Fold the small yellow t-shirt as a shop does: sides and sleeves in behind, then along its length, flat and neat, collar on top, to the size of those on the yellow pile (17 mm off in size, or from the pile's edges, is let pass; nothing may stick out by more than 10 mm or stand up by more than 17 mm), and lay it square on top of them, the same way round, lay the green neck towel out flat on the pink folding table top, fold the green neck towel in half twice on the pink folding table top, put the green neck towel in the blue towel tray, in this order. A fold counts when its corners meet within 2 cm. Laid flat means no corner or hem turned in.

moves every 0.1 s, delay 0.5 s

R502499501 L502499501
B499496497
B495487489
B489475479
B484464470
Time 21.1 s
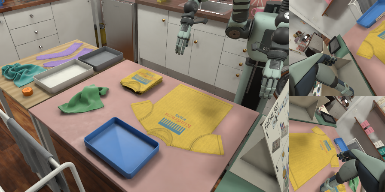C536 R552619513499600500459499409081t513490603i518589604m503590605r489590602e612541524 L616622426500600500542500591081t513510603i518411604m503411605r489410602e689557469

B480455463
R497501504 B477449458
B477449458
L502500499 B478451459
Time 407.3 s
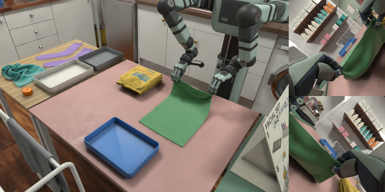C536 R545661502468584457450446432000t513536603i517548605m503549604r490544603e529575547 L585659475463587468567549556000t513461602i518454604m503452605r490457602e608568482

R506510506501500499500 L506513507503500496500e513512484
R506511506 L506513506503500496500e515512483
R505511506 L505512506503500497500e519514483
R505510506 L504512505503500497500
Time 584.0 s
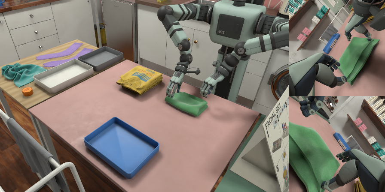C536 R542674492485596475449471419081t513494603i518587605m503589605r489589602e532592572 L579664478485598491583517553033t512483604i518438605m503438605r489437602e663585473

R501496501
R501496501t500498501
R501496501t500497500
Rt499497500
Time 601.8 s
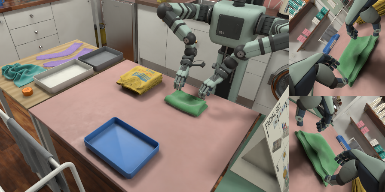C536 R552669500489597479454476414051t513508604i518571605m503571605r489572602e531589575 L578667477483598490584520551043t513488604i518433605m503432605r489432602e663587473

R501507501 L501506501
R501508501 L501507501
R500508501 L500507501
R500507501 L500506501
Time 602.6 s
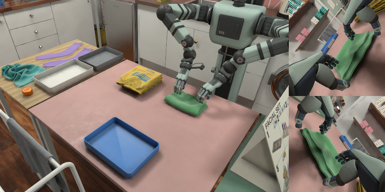C536 R552674499490597480456478413064t513501604i518577605m503578605r489578602e531591574 L577673477483598490584520551057t512495604i518426605m503425605r489425602e661591473

R501504501 L500503501
R500503501 L501503501499500501500
R500502500 L501503501
L501502501
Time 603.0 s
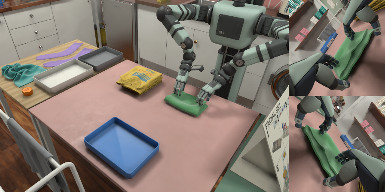C536 R552676499490597480457478413064t513501604i518577605m503578605r489578602e531593574 L578675477483598490584520551057t512495604i518426605m503425605r489425602e661592473

R501500501
L500500501
hold
hold
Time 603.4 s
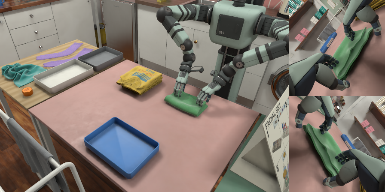C536 R552678499490597480456478413064t513501604i518577605m503578605r489578602e531594573 L577677477482598489583521551057t512495604i518426605m503425605r489425602e661594472

R500501500t500502500i500499500m500498500r500498500 L500500500t500498500i500502500m500502500r500502500
R499501499t500504500i500498500r500496500 L499501500t500496500m500501500r500505500
R499501499t500511500i500495500m500497500r500495500e499504500 L498501500t501489500i500506500m500503500r500506500
R499501498t501515500i500493500m500496500r500495500e499505500 L498501500t500497500i500502500r500502500
R499501498499500500500t501519499i500489500m501493500r500495500 L499500499m500501500r500503500
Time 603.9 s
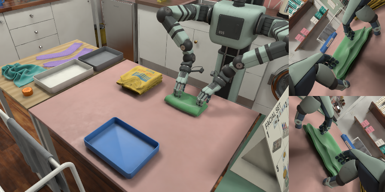C536 R552678499490597480457478413064t513501604i518577605m503578605r489578602e531594573 L577678477482598489583521551057t512495604i518426605m503425605r489425602e661594472

R500500499498500501500t501514499i500490500m500493500r500494500 L499500499t500496500i500504500m500503500r500505500
R500500499498500501500t501516497i500487499m500490500r500492500 L499499500499500501500t500499500i500502500m500501500r500501500
R500500499498500501500t500510498i500489499m500491500r500491500 L499499500499500502500t500496500i500505500m500505500r500503500
R499500499497500501500t500504499m500492500r500491500 L499500500499500502500i500504500m500505500
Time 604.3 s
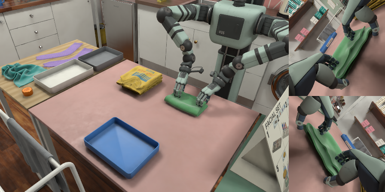C536 R552679499490597480456478413056t512506604i518574605m503576605r489574602e531595573 L577678476482598489583521551048t513489605i518429605m503427605r489430602e660594473

R500501500497500501500t499499500r500493500 L499500500499500503500t500497500i500505500r500504500
R500501500497500501500t499496501i500499500m500498500r500497500 L499500500498500503500i500504500m500505500
R500500499498500502500t499493501i500501500r500501500 L499499500498500502500t500495500m500501500r500505500e501506499
R500500499498500502500t499491501i500503500m500501500r500504500 L499499500499500502500t501487498i500507499m500504500r500505500
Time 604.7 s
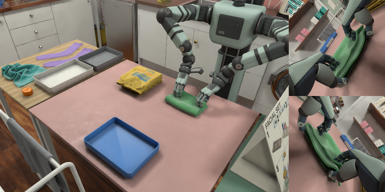C536 R551679497488597477457474414024t514527603i518562605m503565605r489565602e531596573 L576678476481597488583523551043t513487605i518432605m503430605r489433602e660595473

R499501499497500501500t499494501i500502500m500499500r500502500 L499499499499500502500t501479495i499511498m500506499r500505500
R499501499496500501500 L499500500499500502500t501481495i499512498m500507499r500504500
R499500499496500502500t500500501i500500501r500498500 L499500500499500502500t501486496i500510498m500507499r500505500
R499500499497500502500t500502500r500497500 L499500500499500502500i500507499m500506499r500505500
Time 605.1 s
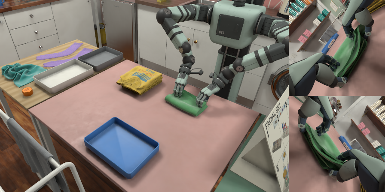C536 R551679496486595473457470415024t513524603i518559605m503561605r489559602e531596573 L575679475477596486582527550035t513484605i518437605m503436605r489437602e661597472

R499501499497500501500t501510498i500495499m500498499r500495500 L499500500499500502500t500496499r500505500
R499501500498500501500t501517496i499490498m500495499r500495500 Lt499500500i500504499r500504500
R500500500t501518495i499489497m500494499 Lt499502501i500503499m500501500r500503500
Rt501513496i500492498r500497500 Lt499503502i500501500r500502500
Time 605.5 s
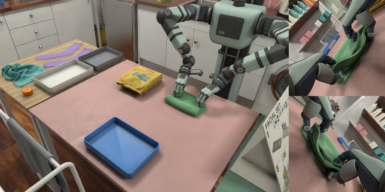C536 R550679496484593468458464416030t513519604i518561605m503561605r489561602e531596573 L574678475474595484581530550009t514466601i517447604m503442604r489443602e661598472

Rt500505499i500495499r500497500 Lt499504502m500500501
Rt500500501i500497500r500496500 L500499500t499503501i500500501r500501500
Rt500498501i500498500m500498500 Lr500502500
Rt500498501i500499500r500497500 Lt499502500
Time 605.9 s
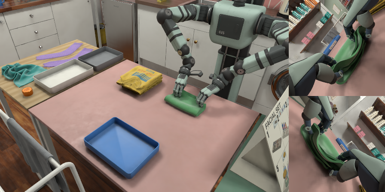C536 R550679495483592466459462417013t513530602i517555604m503558604r489556602e531596573 L574679475473595484581532550008t514467602i518448604m503445604r489448602e661598472

Rt500498500r500497500
Rt500498500
Rt499498500i500501500
Rt499499501
